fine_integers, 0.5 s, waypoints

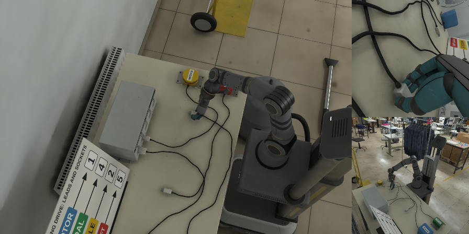R 427 -66 15, 37 -1 -93, 3 100 0, 17, tips 13 24 104, 18 54 106, 3 54 106. Base. Camera 317 716 1633, 11 -42 -90, -97 -26 0
42689,-6595,1529,409,27648,-91,1739,1307,2372,10432,1770,5354,10565,343,5389,10557,0,0,0

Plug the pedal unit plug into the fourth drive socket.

42688,-6590,1545,410,27649,-88,18,1453,4043,9926,1679,4098,10207,335,4712,10373,15,-5,0
